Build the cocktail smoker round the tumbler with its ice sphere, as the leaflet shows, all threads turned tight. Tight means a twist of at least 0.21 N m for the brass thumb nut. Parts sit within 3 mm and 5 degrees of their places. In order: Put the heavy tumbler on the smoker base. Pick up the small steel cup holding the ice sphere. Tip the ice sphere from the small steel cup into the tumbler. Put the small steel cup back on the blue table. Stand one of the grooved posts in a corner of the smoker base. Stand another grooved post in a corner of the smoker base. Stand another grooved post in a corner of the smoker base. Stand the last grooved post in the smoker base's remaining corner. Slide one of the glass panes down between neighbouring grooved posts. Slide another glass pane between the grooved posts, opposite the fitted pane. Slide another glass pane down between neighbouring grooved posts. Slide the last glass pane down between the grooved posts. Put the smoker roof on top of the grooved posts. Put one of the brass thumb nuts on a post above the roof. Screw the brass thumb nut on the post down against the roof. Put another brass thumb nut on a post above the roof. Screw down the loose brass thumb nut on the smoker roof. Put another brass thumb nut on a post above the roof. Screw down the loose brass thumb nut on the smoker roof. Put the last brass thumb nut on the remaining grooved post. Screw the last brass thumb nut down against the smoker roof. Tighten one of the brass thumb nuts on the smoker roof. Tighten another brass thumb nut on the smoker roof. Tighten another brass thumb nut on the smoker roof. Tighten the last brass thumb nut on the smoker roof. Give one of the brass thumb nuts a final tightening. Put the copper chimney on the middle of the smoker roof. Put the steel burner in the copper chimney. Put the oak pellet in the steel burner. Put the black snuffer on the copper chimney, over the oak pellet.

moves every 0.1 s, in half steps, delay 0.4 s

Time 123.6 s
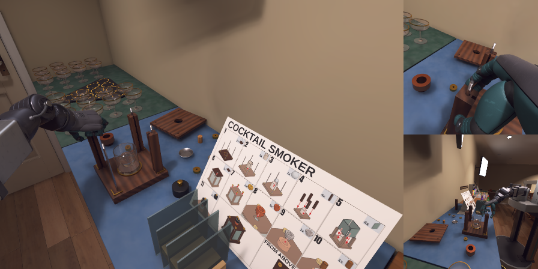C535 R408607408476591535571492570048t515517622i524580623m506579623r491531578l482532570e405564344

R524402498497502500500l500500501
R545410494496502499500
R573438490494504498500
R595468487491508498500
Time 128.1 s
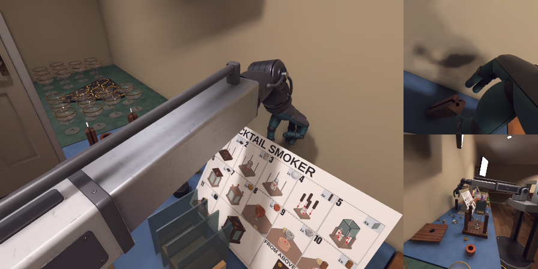C535 R556602385492599494592510538048t515516622i524579623m506580623r491531578l482532570e520550355

R501542498
R501532498
R501516498
hold
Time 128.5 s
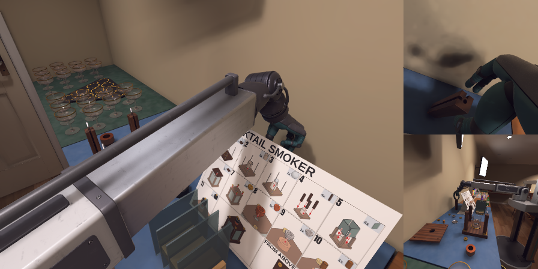C535 R556611385492599494594510533048t515516622i524579623m506580623r491531578l482532570e520558356

hold
R502500501t500503500i500497500m500497500
Rt500505500i500495500m500496500
Rm500496500
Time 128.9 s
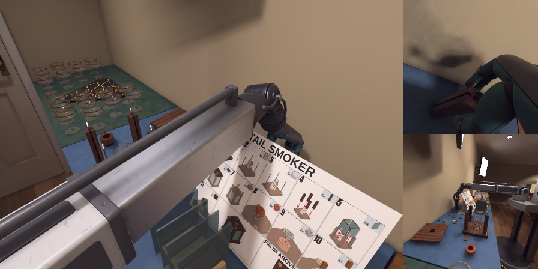C535 R556615385492599494594510533048t515516622i524579623m506580623r491531578l482532570e520562355

Ri500495500m500496500
Rt500503500i500495500m500496500
Rt500503500i500495500m500496500
Rt500504500i500495500m500496500
Rt500504500i500495500m500496500
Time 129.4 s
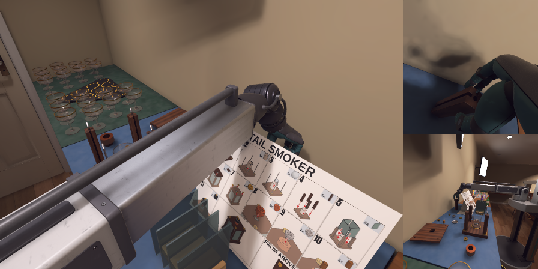C535 R556616385492599494594510533039t515520622i523574623m506575623r491531578l482532570e520562356

Rt500504500i500495500m500496500
Rt500504500i500494500m500496501
Rt500500499i500499500m500496500
Rm500496500
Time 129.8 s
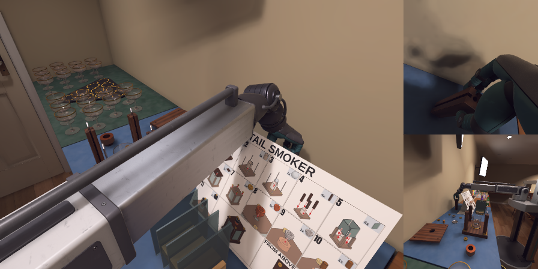C535 R556616385492599494594510533030t515524622i524568623m506570623r491531578l482532570e520562356

Rm500494500
Rt501508499i500494499m500497499l501500500
Rt501519495i499489498m500494497r500499496l501500497
Rt502528491i498485497m500490495l502499496
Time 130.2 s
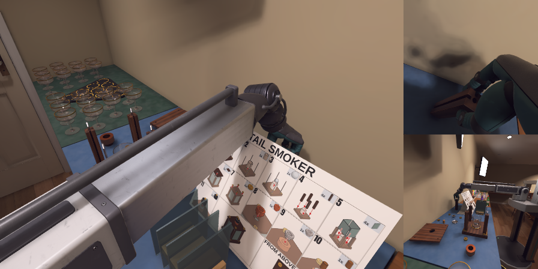C535 R556616385492599494594510533027t515524622i524566623m506566623r491531578l482532570e520562356

R501492498t503528489i498485496m499488494r500499496
R500480497t504528490m499487495r500499496l502500496
R496472495r500499496l501499496
R494470495i497485496r500499496
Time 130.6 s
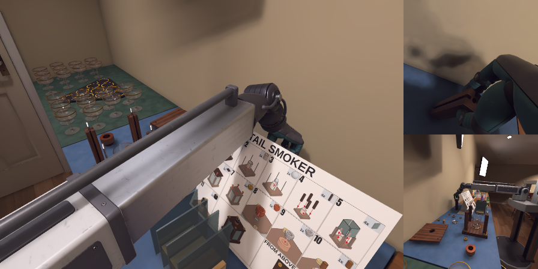C535 R556616385492599494594510533023t514526622i524563623m506565623r491531576l482532568e520562356

R495478496r500499496l501499496
Rr500499496l501500496
R501498498
Rr500499496l500500498
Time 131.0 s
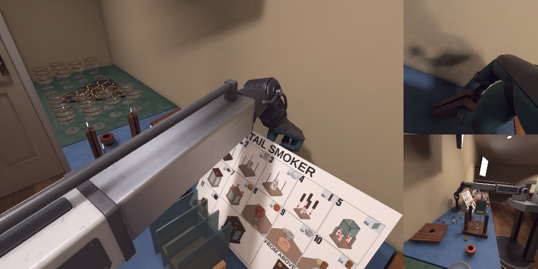C535 R556610384492599494594510533023t514526622i525563623m506565623r492530572l483530563e519557355

hold
R500486500t505527489r500500496l500501498
R500464500
R501440498
R501420498r500500497
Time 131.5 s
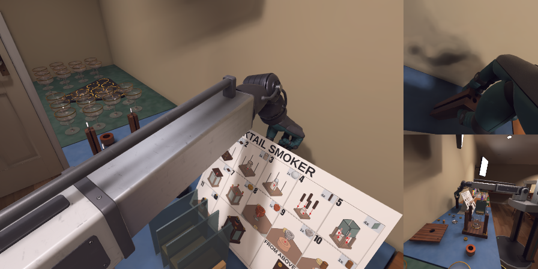C535 R555609384492599494594510533023t514526622i524564623m506565623r492528567l483530558e519557355

R501404498
R500396500
R500394500
R500392500
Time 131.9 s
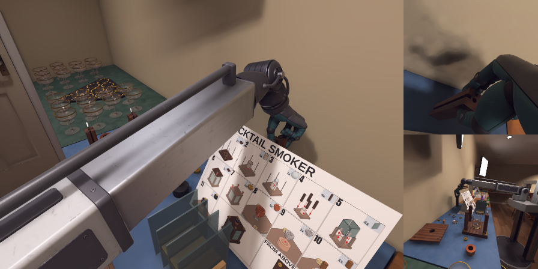C535 R555597384492599494594510533022t515527622i524564623m506564623r492528565l483531556e519546354

R501390498
R498390499
R493392500
R480396503500498500500
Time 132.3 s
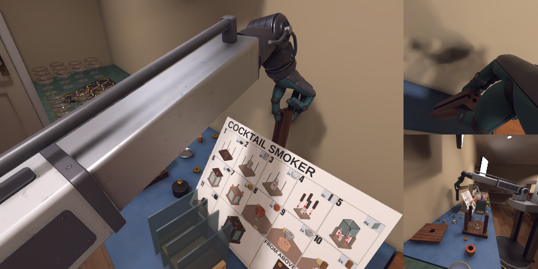C535 R555574384492599494594510533022t515527622i524564623m506564623r492528564l483531556e519526355

R458404506500496500500
R434424508500494500500
R414450510500494500500
R402476514500492500500
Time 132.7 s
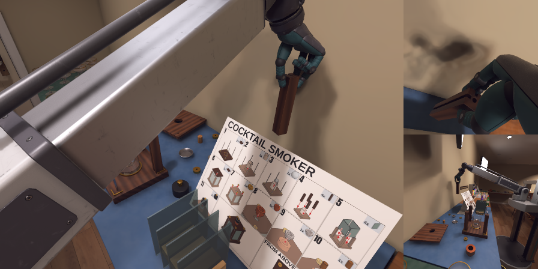C535 R553550384492599494594510534022t515527622i524564623m506564623r492528564l483531556e517505355

R396498514500492500500
R395512513500492500500
R398518513500492503500
R398522513500490503500
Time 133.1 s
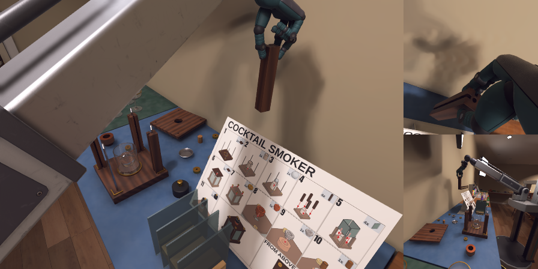C535 R535539387493600494592509538022t515527622i524564623m506564623r492528564l483531556e502495356

R399522514500490500500
R399522514500492500500
R396522514502492501500
R398522513502492501500
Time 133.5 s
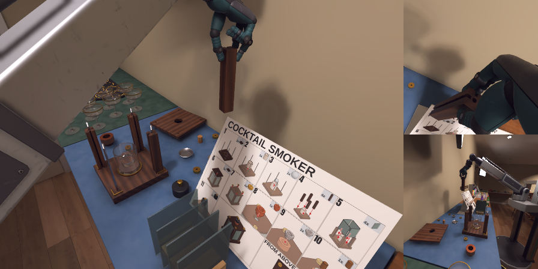C535 R511542390493600493589509545022t515527622i524564623m506564623r492528564l483531556e481499356

R398522513500492500500
R399522514499492502500
R398522516500492503500
R399522514502492501500
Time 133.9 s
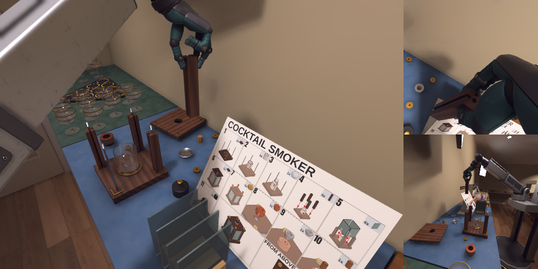C535 R488547393495600494586508550022t515527622i524564623m506564623r492528564l483531556e461504356

R400528512500490500500
R402538514502490501500
R415552513502492501500
R426570512499494502500
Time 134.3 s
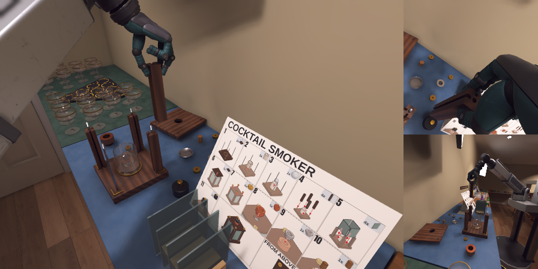C535 R465552396495600494583507555022t515527622i524564623m506564623r492528564l483531556e442509357

R444582508499496502500
R461588505502496501500
R479582502
R492566501
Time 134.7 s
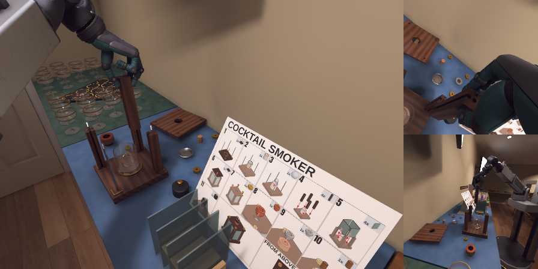C535 R446564399496600493580507560022t515527622i524564623m506564623r492528564l483531556e426519358

R499544502
R502518501
hold
Rt503527490i498484496
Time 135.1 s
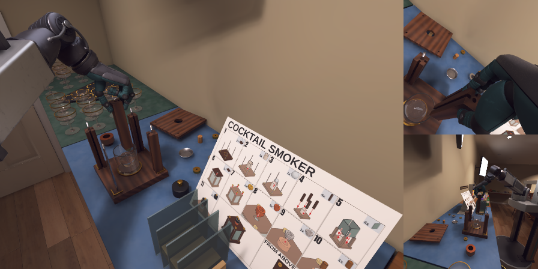C535 R439581399496600494579507561022t515527622i524564623m506564623r492528564l483531556e421534357

hold
hold
hold
R506500499
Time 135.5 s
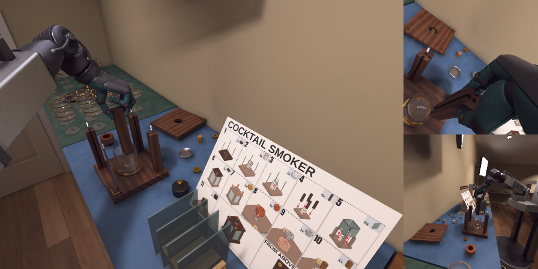C535 R439584399496600494579507561022t515527622i524564623m506564623r492528564l483531556e421536357

hold
hold
R503498500
hold
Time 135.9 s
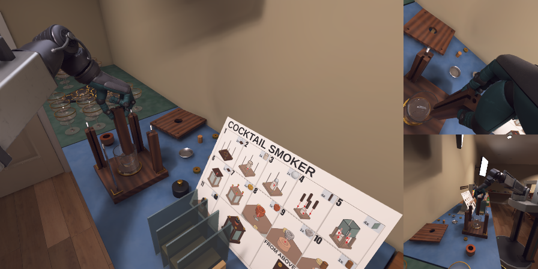C535 R439584399496600494579507561022t514526622i525563623m506564623r492528564l483531556e421536357

R500498503
R489500514
R478502529
R473508535
R477516530
R487522518t505528490i497485496
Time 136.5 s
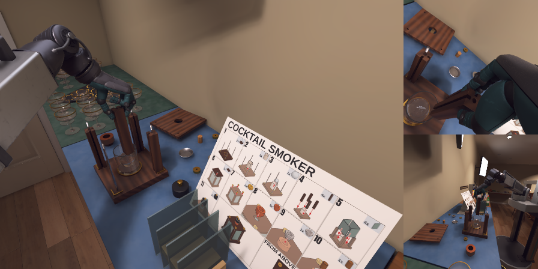C535 R439584400496600494579507561022t514526622i525563623m506564623r492528564l483531556e420536359

R498522506
R503512500
hold
hold
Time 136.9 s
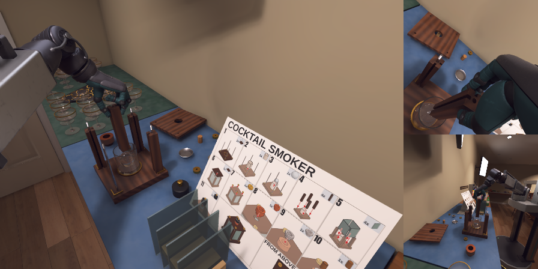C535 R433586407496600494579507561022t514526622i525563623m506564623r492528564l483531556e416538365

R503500500
hold
hold
R503500500
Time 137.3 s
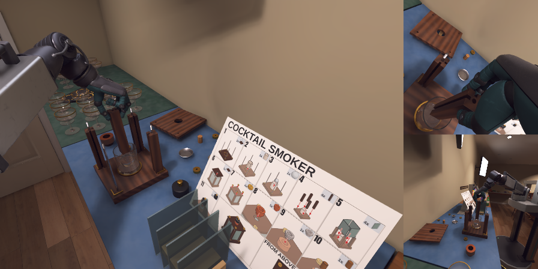C535 R433589407496600494579507561022t515526622i524563623m506564623r492528564l483531556e416540365

R503502500
R503504500
R503504500
R503504500
R503504500t505529489
hold
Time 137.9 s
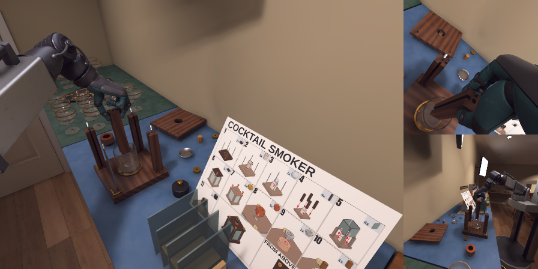C535 R433589407496600494579507561022t515526622i524563623m506564623r492528564l483531556e416540364

R503502500
R503502500
R503502500
R503502500
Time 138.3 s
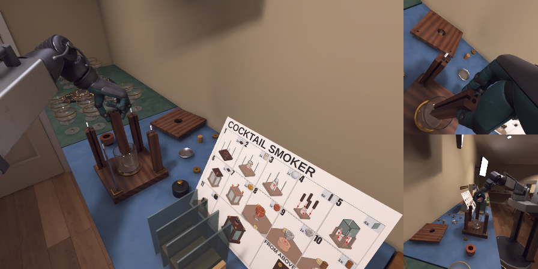C535 R433590407496600494579507561022t515526622i524563623m506564623r492528564l483531556e416541364

hold
R503502500
hold
R503498500
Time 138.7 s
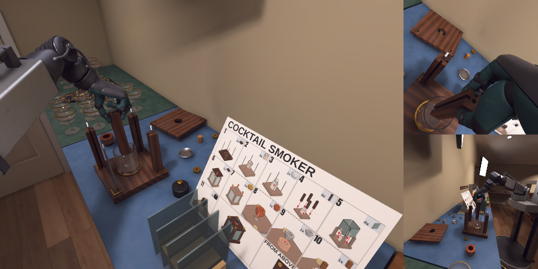C535 R433591407496600494579507561022t515526622i524563623m506564623r492528564l483531556e416542364

hold
hold
R503500500
hold
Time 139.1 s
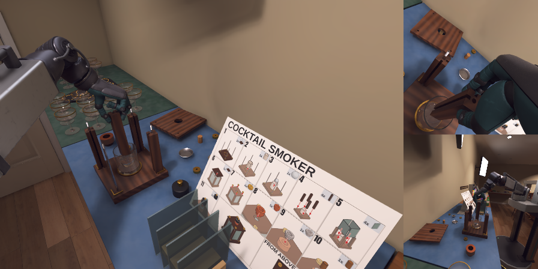C535 R433591407496600494579507561022t515526622i524563623m506564623r492528564l483531556e416542364

hold
hold
R502500501
hold
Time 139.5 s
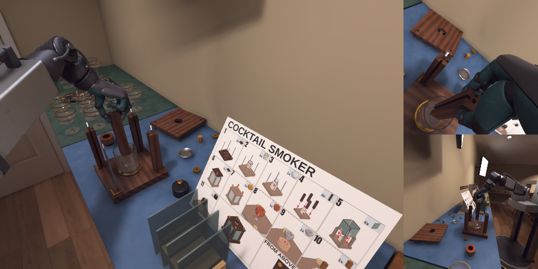C535 R433591407496600494579507561022t515526622i524563623m506564623r492528564l483531556e416542364

R502502501
hold
R503500500
hold
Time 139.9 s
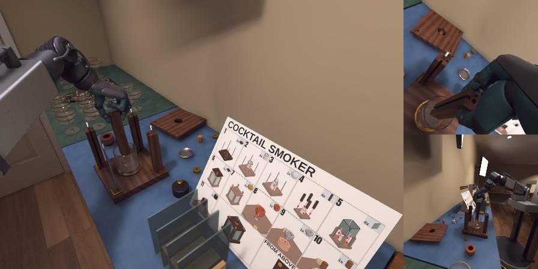C535 R433591407496600494579507561022t515526622i524563623m506564623r492528564l483531556e416542365

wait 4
R504500501499500502500
hold
R506500499
hold
R505500496m500489496
hold
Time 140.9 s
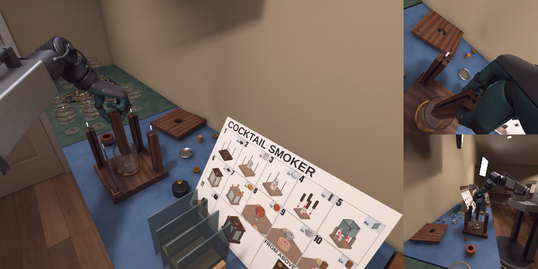C535 R433591407495600493579508561022t515526622i524563623m506564623r492528564l483531556e416542365

R506500499
hold
hold
hold
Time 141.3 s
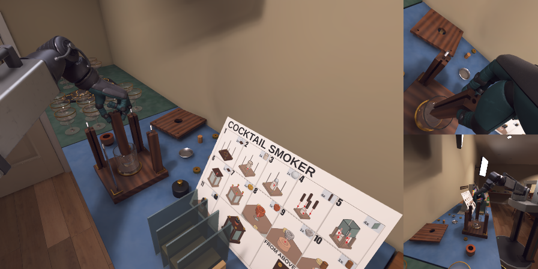C535 R434591406495600493579508561023t515526622i524563623m507564623r492528564l483531556e416542364

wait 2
R503498500
R503496500
R503494500t506529488m499489495
R503494500
R503490500
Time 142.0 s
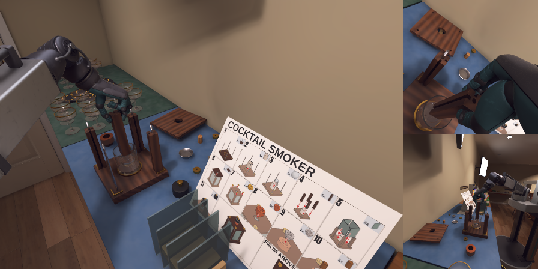C535 R434591406495600493579508561023t515526622i524563623m507564623r492528564l483531556e417542364

R503484500
R503476500
R505470496
R516476482
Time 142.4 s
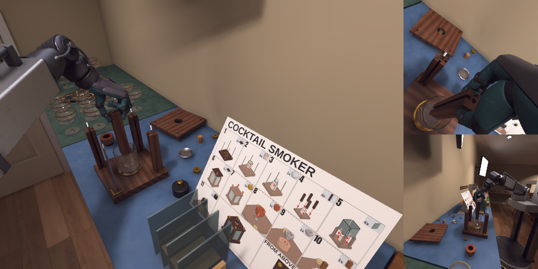C535 R434590406495600493579508561022t516526622i524563623m507563623r492528564l483531556e417540364

R527488468
R528494466
R525498474
R515500486t503529489
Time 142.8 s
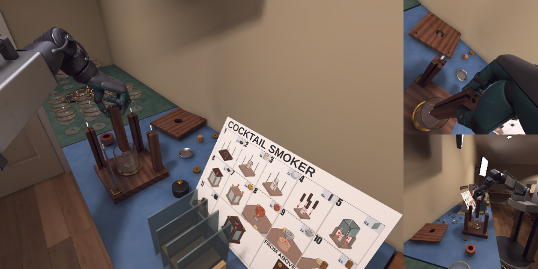C535 R434585406495600493579508561022t516526622i524563623m507563623r492528564l483531556e418536363

hold
R503498500
hold
R500500503
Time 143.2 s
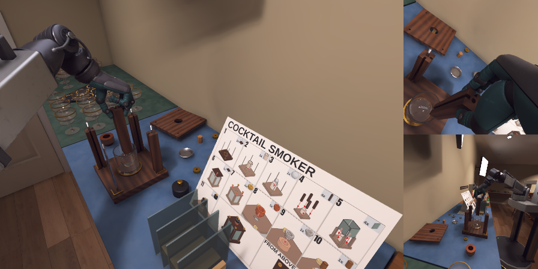C535 R440584399495600494579508561022t516526622i524563623m507563623r492528564l483531556e422536357

R489500514
R478500529
R475510533
R479520532
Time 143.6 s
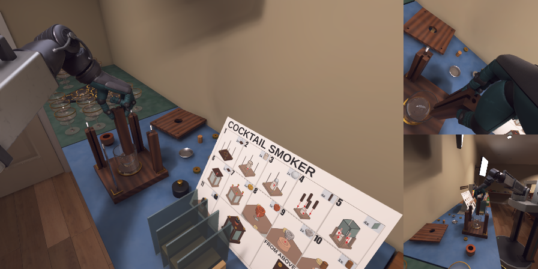C535 R440584399495600493579508561022t515526622i524563623m507564623r492528564l483531556e421536358

R488522519
R498522506
R503514500
hold
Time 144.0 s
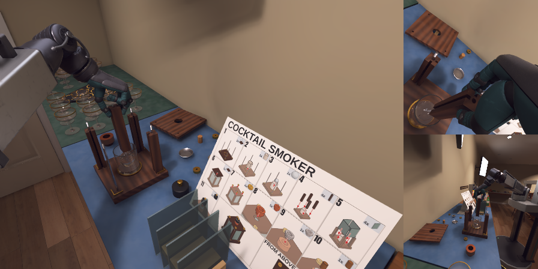C535 R435585405495600493579508561022t515526622i524563623m507564623r492528564l483531556e417537364

hold
hold
R503502500
R503504500
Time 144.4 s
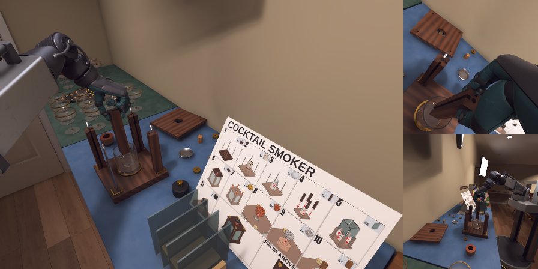C535 R433589407495600493579508561022t515526622i524563623m507564623r492528564l483531556e416540365

R503506500
hold
R503502500
R503502500
R503502500
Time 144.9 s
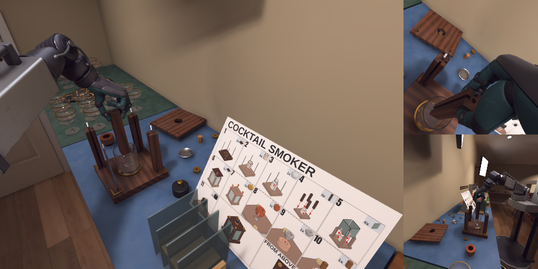C535 R433590407495600493579508561022t515526622i524563623m507564623r492528564l483531556e416541365

R503502500
hold
R503502500
hold
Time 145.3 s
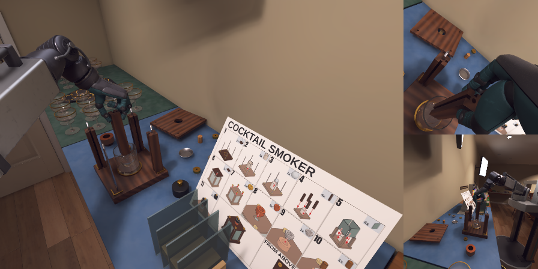C535 R433591407495600493579508561022t515526622i524563623m507564623r492528564l483531556e416541365

R503500500
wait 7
R504500498t505529488
hold
R504500498
R504500498
hold
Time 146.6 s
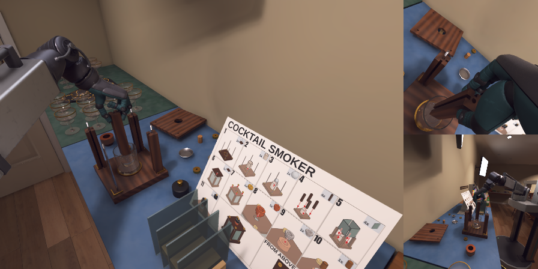C535 R434591407495600493579508561022t515526622i524563623m507564623r492528564l483531556e416542365

R506500499
hold
R503500500
hold
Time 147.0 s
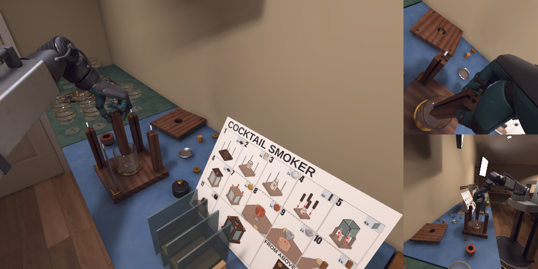C535 R434591406495600493579508561022t516526622i524563623m507564623r492528564l483531556e417542364

hold
hold
R504500498
hold
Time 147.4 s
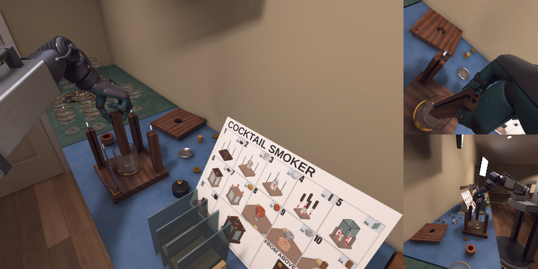C535 R434591406495600493579508561022t516526622i524563623m507564623r492528564l483531556e417542364

R505500496
R505500496
R505500496
hold
R504500498
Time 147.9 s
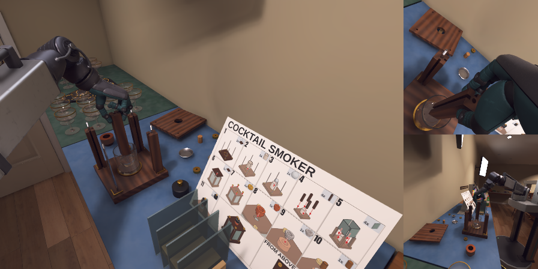C535 R434591406495600493579508561022t516526622i524563623m507564623r492528564l483531556e417542364

hold
hold
hold
hold
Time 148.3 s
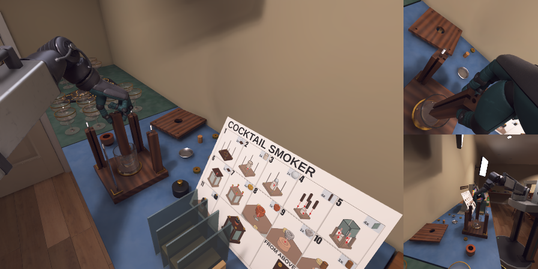C535 R435591405495600493579508561022t516526622i524563623m507564623r492528564l483531556e417542363

hold
R503498500
hold
R503498500
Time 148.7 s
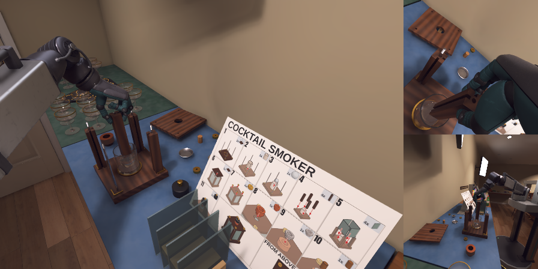C535 R435591405495600493579508561022t516526622i524563623m507564623r492528564l483531556e417542363

R503496500
R503494500
R503494500
R503490500
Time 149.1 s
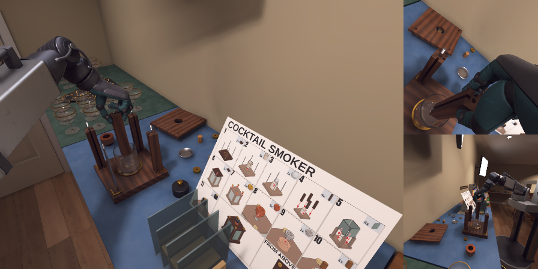C535 R435591405495600493579508561022t516526622i524563623m507564623r492528564l483531556e417541363

R503486500
R503482500
R503478500
R503478500
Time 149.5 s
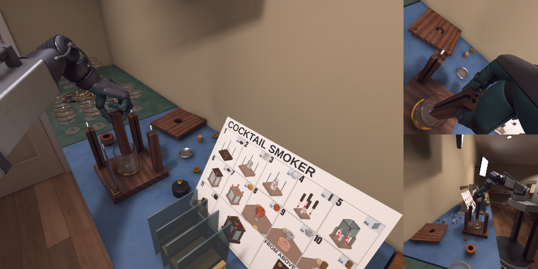C535 R435589405495600493579508561022t516526622i524563623m507564623r492528564l483531556e417540363

R503478500
R503480500
R503484500
hold
